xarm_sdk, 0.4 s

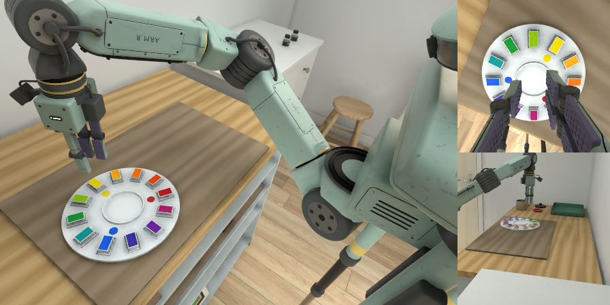R 660 253 167, 0 0 -100, 50 -87 0, 29. Base. Camera 274 431 543, 34 -66 -67, -82 -55 12
arm.set_servo_cartesian([659.7, 253.3, 167.4, 179.9, 0.0, 29.7])
arm.set_gripper_position(209)
base.move(0.0, 0.0, 0.0)

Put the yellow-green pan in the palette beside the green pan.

finish()
